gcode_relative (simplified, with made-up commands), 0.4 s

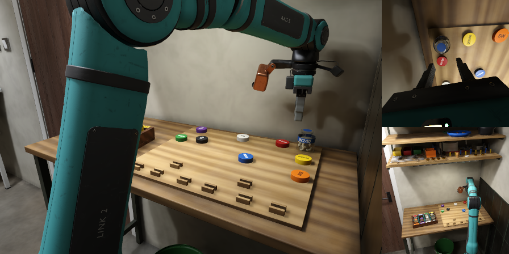R 724 -252 126, 0 1 -100, -99 -10 -1, 52. Camera -65 -295 331, 84 44 -31, 46 -89 -2

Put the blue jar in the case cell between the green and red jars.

G91 G1 X5.1 Y-22.0 Z-11.8
